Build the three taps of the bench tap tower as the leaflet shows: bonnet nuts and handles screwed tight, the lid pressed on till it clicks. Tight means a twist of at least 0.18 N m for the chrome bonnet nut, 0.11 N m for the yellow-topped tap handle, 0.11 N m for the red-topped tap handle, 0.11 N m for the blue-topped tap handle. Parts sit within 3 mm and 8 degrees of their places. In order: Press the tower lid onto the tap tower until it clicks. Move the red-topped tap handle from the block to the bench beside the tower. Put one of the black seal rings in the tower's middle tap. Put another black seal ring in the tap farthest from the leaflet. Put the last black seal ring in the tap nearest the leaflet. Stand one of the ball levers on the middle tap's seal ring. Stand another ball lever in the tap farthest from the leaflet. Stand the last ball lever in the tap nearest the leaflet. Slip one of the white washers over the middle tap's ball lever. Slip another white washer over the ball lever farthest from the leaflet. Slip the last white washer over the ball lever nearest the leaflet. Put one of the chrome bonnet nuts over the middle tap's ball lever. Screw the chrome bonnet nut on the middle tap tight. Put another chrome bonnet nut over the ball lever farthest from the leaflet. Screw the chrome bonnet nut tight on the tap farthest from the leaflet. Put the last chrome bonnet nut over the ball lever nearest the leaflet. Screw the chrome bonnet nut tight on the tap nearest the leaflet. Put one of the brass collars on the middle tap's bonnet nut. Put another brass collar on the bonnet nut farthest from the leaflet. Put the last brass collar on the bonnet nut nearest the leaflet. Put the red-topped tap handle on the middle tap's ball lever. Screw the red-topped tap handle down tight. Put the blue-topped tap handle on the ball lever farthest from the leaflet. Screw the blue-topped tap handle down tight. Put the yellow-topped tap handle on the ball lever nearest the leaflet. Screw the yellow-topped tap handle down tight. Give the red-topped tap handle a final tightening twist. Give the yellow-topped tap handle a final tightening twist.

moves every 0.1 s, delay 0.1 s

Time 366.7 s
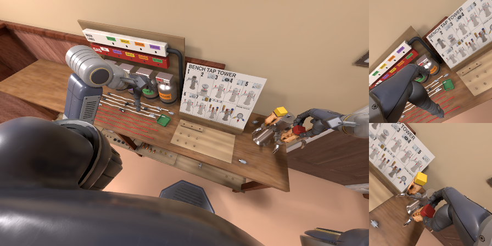C558 R616604309500600500512500599029t515523624i523569625m506565625r490541557l478541552e626568207 L461592340500600500466500406096t515512623i521394624m504394625r487393622l472396602e403598295

Rt499508499r499501499
Rt499507499i500495499m500497499r500502499
Rt500504499i500498499m500498499r500501500
R499499499t500501500i499500500m500499500r500499501
R499498499t500499500i500502500m500501500
Rt500498500i500503500m500503500r500499500
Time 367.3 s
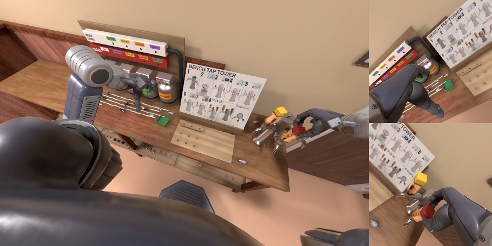C558 R616604309500600500512500599031t516521624i523570626m506565625r490541557l478542551e626568207 L461592340500600500466500406096t515512623i521394624m504394625r487393622l472396602e403598295

R500498499t500497500i500504500m500504500
R500498499t500493500i500507500m500512500r500500502l500499501
Rt500494500i500507500r500500504l501497503
Rt500497500i500504500r500499504l501498505
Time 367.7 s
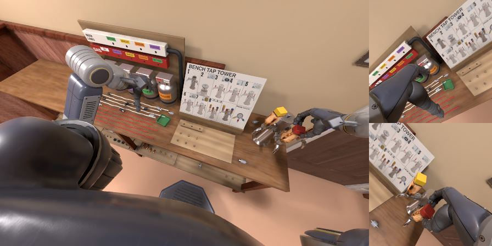C558 R616603309500600501512500599046t515515624i524577626m507576625r490541559l478540552e626568207 L461592340500600500466500406096t515512623i521394624m504394625r487393622l472396602e403598295

Rr500499506l500499503
Rl500500502
Rr500500504l500500502
R499500499500510500500t500506500i500495500m500495500l501500504e500505505
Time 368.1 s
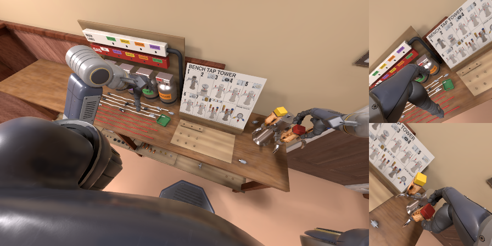C558 R616603309500600500512500599048t515515624i524579626m507578625r490540565l478539556e626568207 L461592340500600500466500406096t515512623i521394624m504394625r487393622l472396602e403598295

R499501499499529500500e502507513
R499501499500532500500i500495500m500495500r500500501
R499500500501517500500t500504500i500495500m500495500l500500501
Rt499504500i500495500m500495500
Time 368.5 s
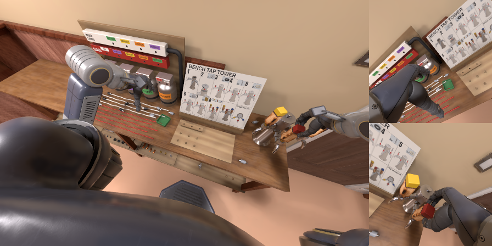C558 R616604309500600501546500589036t516521624i524572626m506572625r490540566l479539559e626570211 L461592340500600500466500406096t515512623i521394624m504394625r487393622l472396602e404598295

Rt499504500i500494500m500495500
Rt500504500i500494500m500495500
Rt500500499i500494500m500494500
Rt501508499i500497499m500497499r500500499l500500499
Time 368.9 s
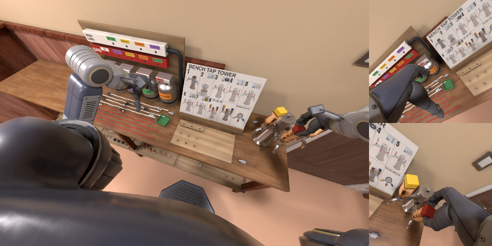C558 R616604309500600501546500589029t515522625i524567626m507567626r490540566l479539560e626570212 L461592340500600500466500406096t515512623i521394624m504394625r487393622l472396602e403598295

Rt502522494i499492497m499492496r500500497l500500498
R500500499500509500500t503535488i498487495m499487494l501500497
R500500499500525500500t503535486i498484494m499485493r500500497e505491519
R499500499499539500500t504535487i498482494m499483493r500500497l501501497e508483534
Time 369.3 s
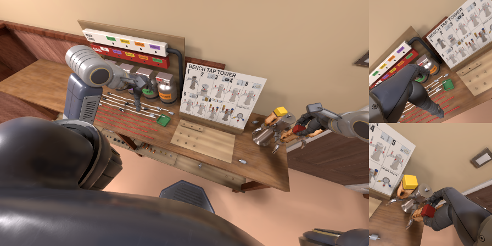C558 R616604310499600501561500580026t515526624i524567625m506567625r490540563l479539557e627568215 L461592340500600500466500406096t515512623i521394624m504394625r487393622l472396602e403598296

R499500500499548500500r500500497e506484550
R499500500500548500500r500500497l500500498e501491553
R499500499500540500500t507535486r500500497l500500498e499483543
R499500498499527500500e498477531
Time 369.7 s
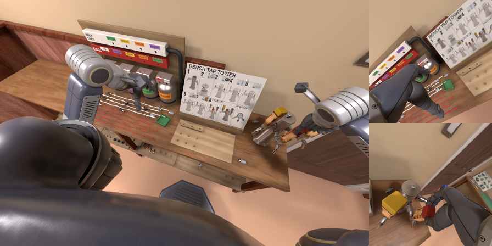C558 R616604309500600501597500525025t510526624i525565625m506568625r490540560l479540554e629562234 L461592340500600500466500406096t515512623i521394624m504394625r487393622l472396602e404598295

R499499498499513500500t511535486i497485495m499481492r500501497l500501498
R500499498500494500500e501489495
R500500498500474500500
R500499497500465500500t511535486r499501499l500501499e502495462
